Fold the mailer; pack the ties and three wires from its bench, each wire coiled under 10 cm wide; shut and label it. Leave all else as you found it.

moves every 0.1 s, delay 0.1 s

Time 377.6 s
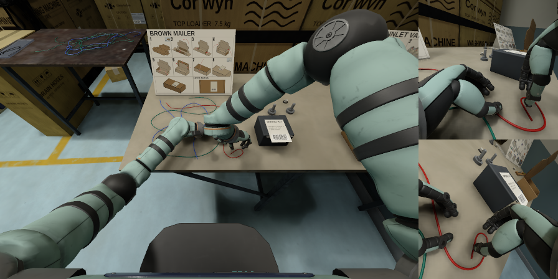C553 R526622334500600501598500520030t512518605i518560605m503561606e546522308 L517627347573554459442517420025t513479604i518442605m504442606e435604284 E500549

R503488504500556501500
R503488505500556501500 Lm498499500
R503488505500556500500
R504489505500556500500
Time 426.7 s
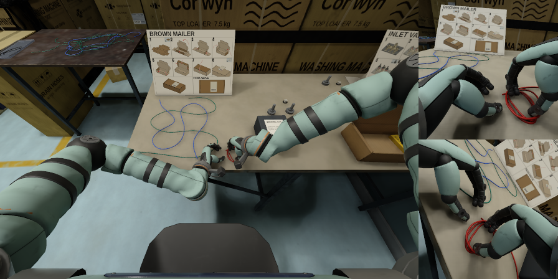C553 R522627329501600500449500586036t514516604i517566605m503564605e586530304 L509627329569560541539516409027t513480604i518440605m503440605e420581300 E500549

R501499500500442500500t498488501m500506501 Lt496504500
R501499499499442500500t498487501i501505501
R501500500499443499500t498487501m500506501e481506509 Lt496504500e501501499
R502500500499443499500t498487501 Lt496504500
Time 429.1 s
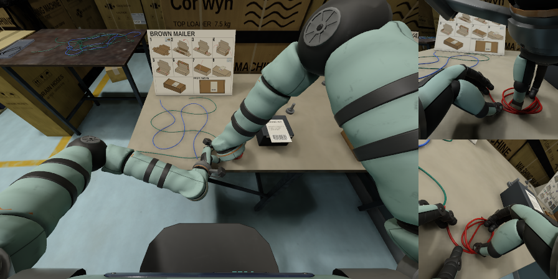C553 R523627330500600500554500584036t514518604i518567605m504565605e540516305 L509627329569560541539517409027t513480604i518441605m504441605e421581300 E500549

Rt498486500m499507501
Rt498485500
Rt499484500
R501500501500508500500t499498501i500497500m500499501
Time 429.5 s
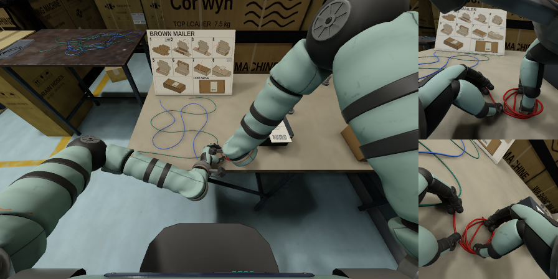C553 R523627329500600500534500594038t513516604i518568605m503566605e542515305 L509627329569560541539517409028t513481604i518441605m504441605e420581300 E500549

R501500501500528500500t500501501i500495500m500497501e498509503
R501498501501544500500t501502500i500495500m500496500 Lt498501501m499498501
R501495500500549500500t501500500i500498500m500499500
R501490499500548500500t501510498i500494499m500497499
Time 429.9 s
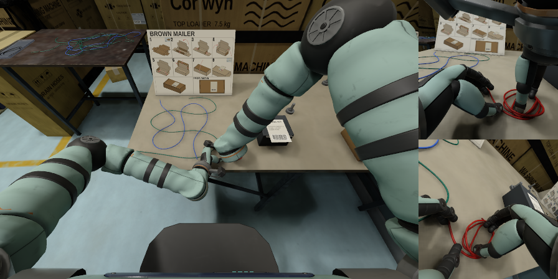C553 R523627330500600500565500576035t512516605i518564605m503563605e541518306 L509627329569560541539517409028t513481604i518441605m504441605e420581300 E500549

R501482499500547500500t500501500i500499500m500499500
R500477500500548500500t501505499i500496500m500498500 Lt498502500
R498480502500551500500t500497501i500500501
R496483504500553500500 Lt498502499
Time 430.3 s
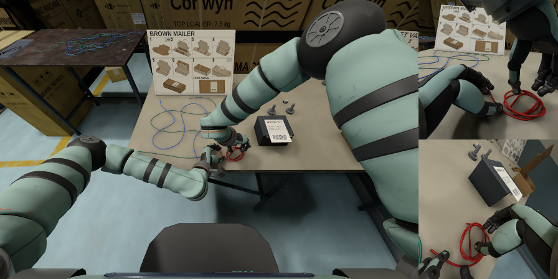C553 R524621330500600501599500515028t513520604i518561605m504561605e541519306 L509627329569560541539517409027t513481605i518441605m503440605e420581300 E500549

R495484506500554501500i500501500
R495485506500553501500
R496485505500552500500 Lt498501500
R496485504500552500500
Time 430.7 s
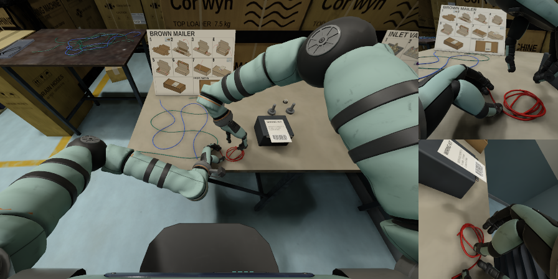C553 R521614332500600501579500439030t513518605i518560605m504560605e544525308 L509627329569560541539517409028t513482604i518441605m503441605e420581300 E500549

R497488503500552501500
R499492503500552501500
R500495501500553501500
R501498499500553501500
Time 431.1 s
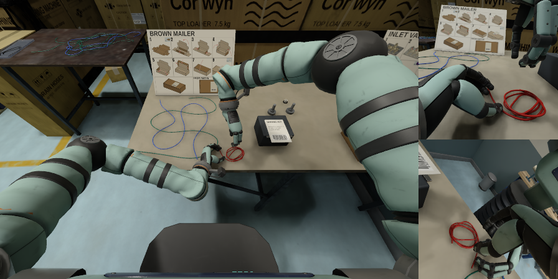C553 R520609334500600500512500401030t513518605i518561605m504560605e555529310 L509627329569560541539517409028t513481604i518441605m503441605e420581300 E500549

R501499499500553501500e543498495
R501499499500545501500 Lt497501500
R500499498500524501500
Lm500498500
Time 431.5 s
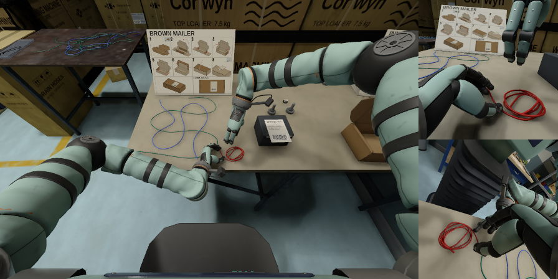C553 R519608335500600500440500420030t513518605i518561605m504560605e572528308 L509627329569560541539517409028t513481604i518441605m503440605e420581300 E500549

R499499499 Lt498501500
hold
R502503498501499500500t500506500i500495500m500496500
R506513496501496500500
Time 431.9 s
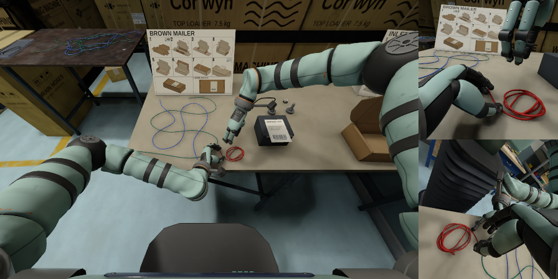C553 R519608334500600500436500423030t513518605i518561605m504560605e574528308 L509627329569560540539516409028t513481604i518441605m503440605e420581300 E500549

R509521494500493500500t500506500i500495500m500496500 Lt497501501
R509524493500492500500t500505500i500495500m500496500 Lm500500501
R509522494500492500500i500495500m500496500
R508518495500492500500t500502499i500499499m500500501
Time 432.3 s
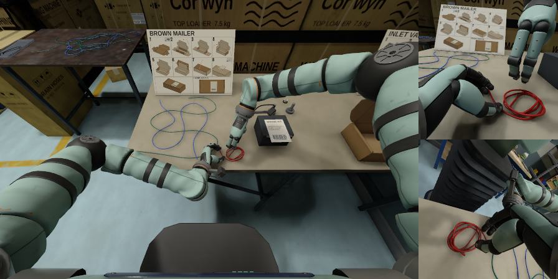C553 R523617333500600500443500418018t513525605i518555605m504556605e574533309 L509627329569560540539516409028t513481605i518441605m503439605e420581300 E500549

R505515496500494500500t501509497i500494498m500498499
R502516497500497500500t500501500i500499500m499500500
R501515499500490499500i500500501m500500499 Lt497502499
R500508499501470499500t499492501i500507501m500505500 L502501500m500501500
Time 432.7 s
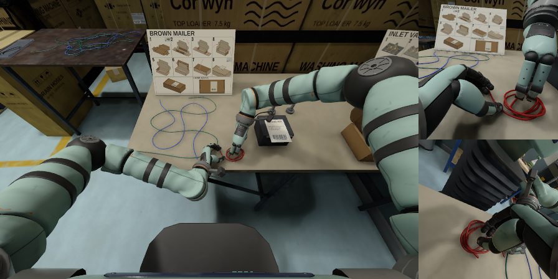C553 R525625331499600500450499413008t513531603i518550604m503553605e573538310 L509627329569560540539516409028t513481605i518441605m504439606e420581300 E500549

R498501498501453500500t500487501i500512501m500510501 L503501500t496502499
R497499497500447500500t499485500i500514500m500512501
R497499498500445499500t499485500i500514500 L502501500m499501500
R498499498500445499500t498486500i500514500m500506500
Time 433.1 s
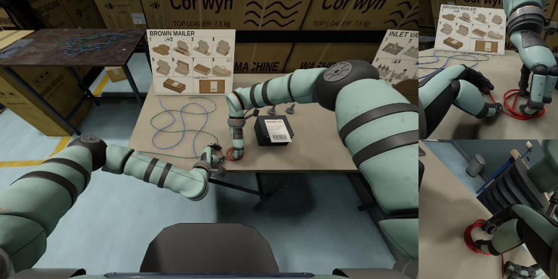C553 R524627331499600500508500400024t514522604i518557605m503562605e559539311 L510627329569560540539516409028t513481604i518441605m504440606e421581300 E500549

R499499498500445499500t498485500i500513500m500505500e466485495
R500499498501445499500t498485500i500513500m500505500
R500498498501445499500t498485500i500512500 Lm500501499
R500498498500445499500t498485500i501512500m501504501 Lt498501501
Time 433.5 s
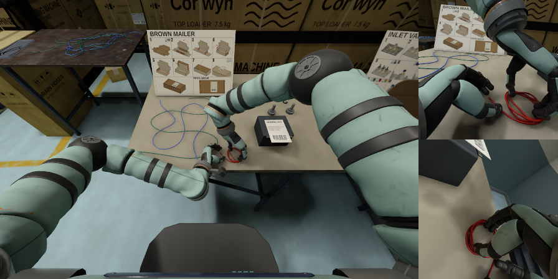C553 R524628330499600500579501439035t513517604i517563605m503566605e545534310 L510627329569560540539516409028t512481604i518441605m503440606e421581300 E500549

R500499499500445499500t498485500
R500499499500446500500t498485500i501511501 L502501500
R500498499500446500500
R501498499500446500500t499487500i500508501
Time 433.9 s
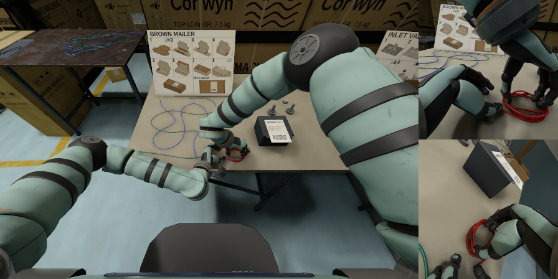C553 R524628330500600500598500518040t513514604i518566605m504567605e539524307 L510627330569560540539516409027t513481605i518441605m503441605e421581300 E500549

R501499499500447500500t500499500i500499500m500499500e507485497 Lm500500501
R501499499500447500500t500506499i500495499m500497499
R501499499500463500500t501514498i500489498m500494499 Lm500499501
R501499500500504501500t502524494i499483496m500491498
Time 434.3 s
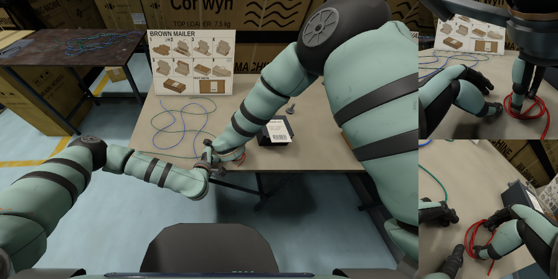C553 R524627330500600500553500585039t513514604i518565605m504566605e540516305 L510627330569560540539516409027t513481605i518441605m503441605e421581300 E500549

R500497501501536501500t502526492i499482495m500489498 Lt497502500
R500494500501547500500t499493502i500505502m499501501
R500489499500548500500m499503502
R501482499500547500500
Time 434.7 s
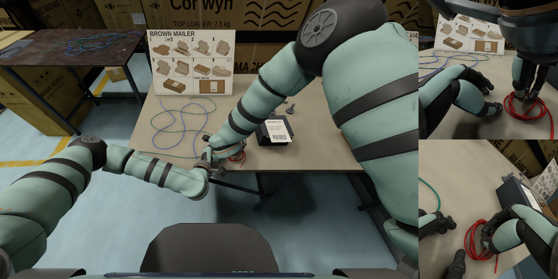C553 R524626330500600501578500563004t514536599i517549602m504557603e539518306 L510627330569560540539516409027t513481605i518441605m504441605e421581300 E500549

R501480499500541500500
R500488499499523500500 Lt496502499m500498500
hold
R501499500500501500500
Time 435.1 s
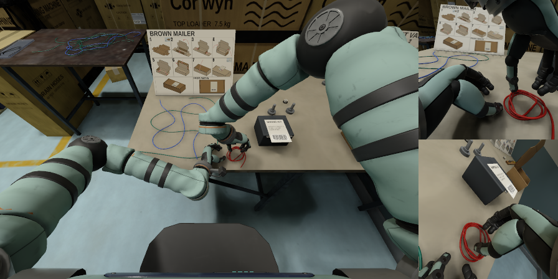C553 R523620330500600500599500513030t512518604i518560606m503561605e540519306 L510627329569560540539516409027t513481605i518441605m504441605e421581300 E500549

Lm499498501
Lt498502500
L500499499500500500500t500496500i500503500m500501500
Lt500492499i500506499m500503499
Lt501491499
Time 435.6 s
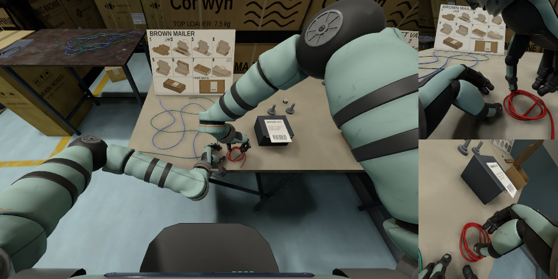C553 R523620330500600500599500512030t512518604i518560606m503561605e540519306 L510627329569560541539516409026t513480604i518442605m504440605e421581300 E500549

L501499499t501493499m500503499
hold
R500497499500504500500 Lt499508501i500494501m500498501
R499495500500511500500 L502499499
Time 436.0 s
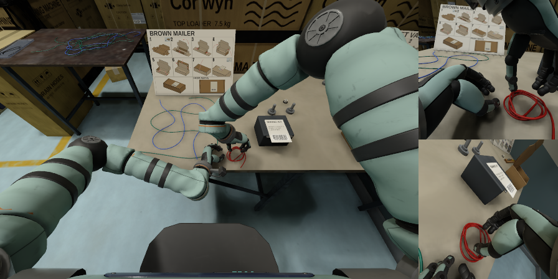C553 R523620330500600500599500511030t512518604i518560606m503561605e540519306 L510627329569560540539516409015t513472603i518446604m504442604e421581300 E500549

R499494500500515500500 L502500500
R499494500500516500500 Lm500498501
R499494501500517500500 Lt500502501
R499494501500517500500 Lm499498501
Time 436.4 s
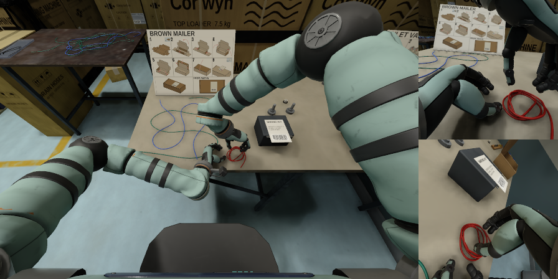C553 R523618330500600500599500489030t512518604i518560606m503561605e541520306 L510627330569560540539516409026t513480604i518440605m504441605e421581300 E500549

R499492502500525500500 Lt500502501
R498488504501539500500
R497485505500549500500 Lt499502500
R496484505500552501500
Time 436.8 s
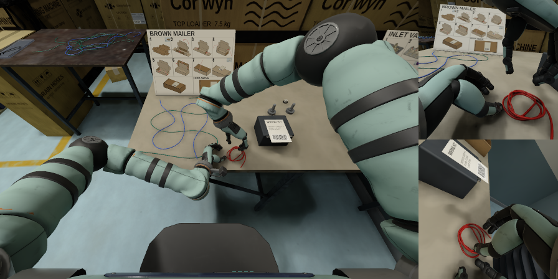C553 R522614332500600500583500444030t512518604i518560606m503561605e542523308 L510627330569560540539516409028t513481605i518440605m503441605e421581300 E500549

R496486504500552501500
R497489504500552500500
R498492502500552500500
R500496500501552501500 Lm499498501
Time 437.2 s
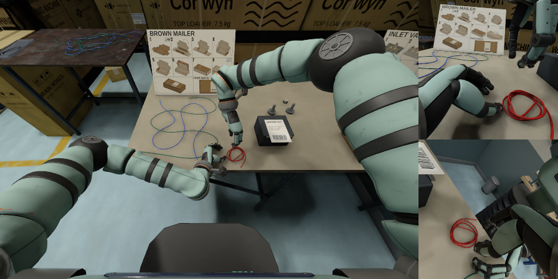C553 R519609334500600500518500402030t512518604i518560606m503561605e551528310 L510627330569560540539516409028t513481605i518440605m503441605e421581300 E500549

R502499499501553501500e542499498
R501499498500553501500 Lm499497501
R500499498500541501500
R500499499500520501500 L500500499t498501500
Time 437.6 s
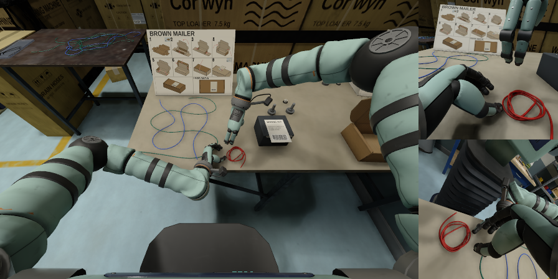C553 R519608334501600500444500417030t512518604i518560606m503561605e568527309 L510627330569560540539516409028t513481605i518440605m503440605e421581300 E500549

R500499499 Lm500498501
hold
hold
L497494497t498500500
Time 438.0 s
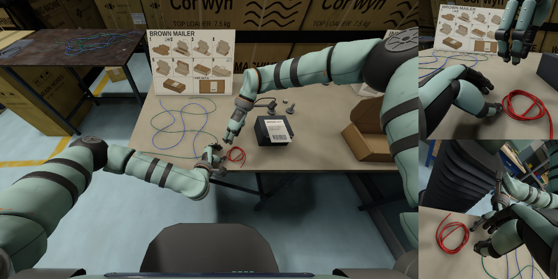C553 R520608334500600500436500424030t512518604i518560606m503561605e573526308 L510627329569560540539516409029t513482605i518440605m503440605e421581300 E500549

L494487494
L488477491500501500500t500499500m500501500
L484471489t501499500m500502499
L489479492
